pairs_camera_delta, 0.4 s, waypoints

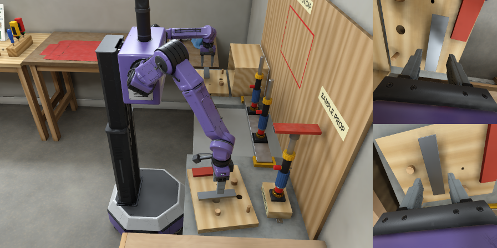R 123 233 1176, 0 80 60, -12 -60 79, 52. L 134 -389 1992, -1 80 60, -100 -3 3, 52. Base. Camera 1808, 1 -80 -60

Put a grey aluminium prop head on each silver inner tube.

R: position x=-2 y=+47 z=+34 rotation rx=-0.2 ry=-0.3 rz=-0.3 | L: position x=+0 y=+49 z=+39 rotation rx=+0.2 ry=-0.2 rz=+0.0 | base forward=+0 left=+0 turn_left=+0.0
